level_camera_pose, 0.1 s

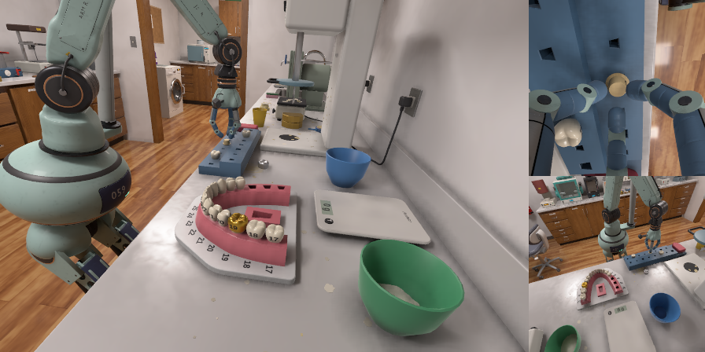R -110 261 859, 0 100 0, -75 0 67, 22, tips 0 -19 146, 16 9 147, -16 10 147. Base. Camera 326, 3 43 90, 100 -7 0
R472565465500600500425500567022t500500500i500500500m500500500 B500500500

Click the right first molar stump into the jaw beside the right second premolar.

R472569465501600500425501567022
